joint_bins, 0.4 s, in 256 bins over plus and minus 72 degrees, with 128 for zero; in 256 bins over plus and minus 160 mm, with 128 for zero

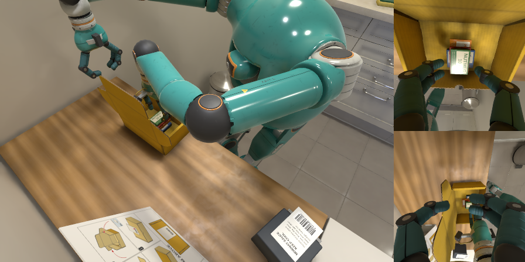R joints 107 52 -60 78 -83 104 24, 561 -149 224, -4 6 -100, -89 -46 1, 32, tips 0 -25 129, 12 24 131, -12 24 131. L joints 109 31 -78 94 -89 85 24, 441 -47 85, 1 0 -100, 46 -89 0, 57, tips 0 38 145, 12 -36 146, -12 -37 146. Torso joints 428. Base. Camera 525 477 655, -25 -54 -80, -91 41 1

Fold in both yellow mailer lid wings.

128 128 128 128 128 128 128 64 128 128 128 128 128 128 128 128 128 135 136 135 143 137 135 138 116 128 128 128 128 128 128 128 128 128 128 128 128 128
